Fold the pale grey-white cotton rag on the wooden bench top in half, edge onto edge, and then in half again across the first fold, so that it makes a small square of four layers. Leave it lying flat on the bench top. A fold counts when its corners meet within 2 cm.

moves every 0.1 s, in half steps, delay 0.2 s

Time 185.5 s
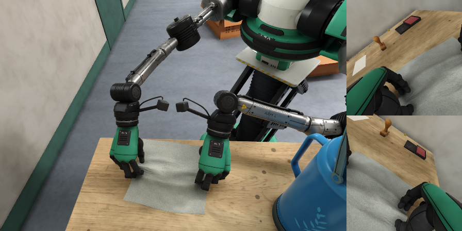C547 R466636325509600497481499402021t515525624i524560626m506563624r490540566l478539560e503586423 L512636317488599501518501598022t514475625i524440626m506436625r490460566l479461559e605604328

Ri500494500m500497501 Lm500503501
Ri500494499m500496500 Lt500494500i500505500m500503501
Ri500494499m500497501 Lt500495500i500506499m500503501
R497524500i500495499m500497501 L500522497t500494500i500506499m500503501
Rm500497501 Lt500492500m500504501
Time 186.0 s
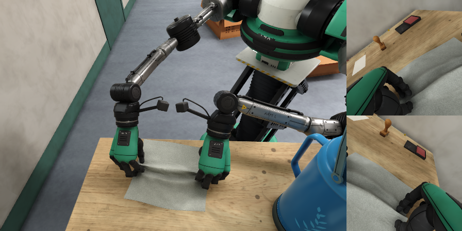C547 R466636325509600497481499402013t515525624i524550625m506556624r490540566l478539560e503586423 L512636317488599501518501598008t515469625i524449625m506443625r490460566l479461559e605604328

Rm500497501 Lt500492499m500504500
Rm500497501 Lt500491499m500504501
Rm500497501 Lt500490499m500504501
Rm501497501 Lt500496499m500504501
Rt500502500m501499501 Lt500492498i499502499m500501500
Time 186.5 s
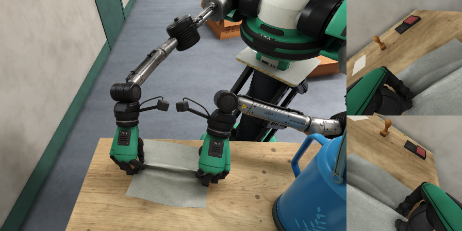C547 R466636325509600497481499402008t515525624i524547624m506550624r490540566l478539560e503586423 L512636317488599501519501598000t515465626i524453625m506450625r490460566l479461559e605604328

Rt501509499i499497499m500500499r500500499l501500499 Lt501485495i498505498m500503498r500500498l500500499
Rt501516497i497494498m499498498r500500497l501500497 Lt502478493i497507497m499505497r500500497l501500497
Rt502520495i497493497m499496497 Lt502476491i497508496m499507496
Rr500500497l501500497 L499522493r500500497l501499497
Rr500500497l501500497 Lr500500497
